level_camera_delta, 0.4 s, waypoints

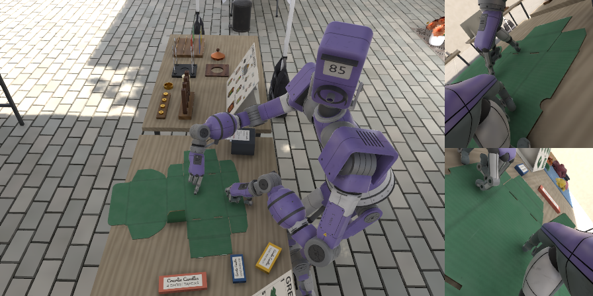R -103 1096 988, -22 97 -3, 9 -1 -100, 74, tips 13 -15 121, 14 105 124, 6 44 74, -10 40 66. L 80 1109 895, -7 100 4, 92 8 -38, 30, tips 17 -15 107, 16 -77 108, 6 -44 74, -10 -40 66. Base. Camera 1108, 1 67 74, 100 -1 0

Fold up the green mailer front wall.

R501519502500499498485t506506502i504486504m500500500r500500500 L494502499500500500496t498496499i500500500m500500500r500500500 B500500500
